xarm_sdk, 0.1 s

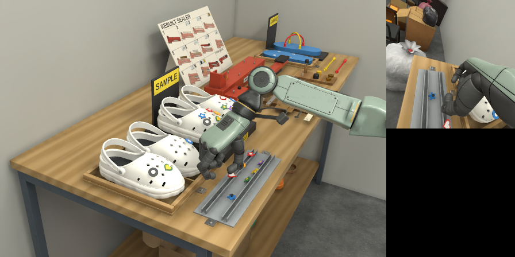R 537 212 38, -1 3 -100, 40 92 2, 20, tips 22 28 129, 23 84 131, 8 52 90, -13 49 80. Base. Camera 76 963 644, 52 -71 -47, -80 -60 2
arm.set_servo_cartesian([536.8, 212.4, 38.4, 178.7, -1.2, 156.6])
arm.set_gripper_position(150)
arm.move_thumb(22.1, 28.5, 128.8)
arm.move_index(22.7, 83.7, 130.7)
arm.move_middle(8.1, 52.2, 89.8)
arm.move_ring(-13.1, 48.8, 80.0)
base.move(0.0, 0.0, 0.0)

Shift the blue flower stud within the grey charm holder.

arm.set_servo_cartesian([533.9, 209.3, 33.3, 178.7, -2.8, 165.1])
arm.set_gripper_position(152)
arm.move_thumb(22.1, 28.5, 129.4)
arm.move_index(22.3, 83.0, 130.6)
arm.move_middle(8.1, 52.2, 89.9)
arm.move_ring(-13.1, 48.8, 80.2)
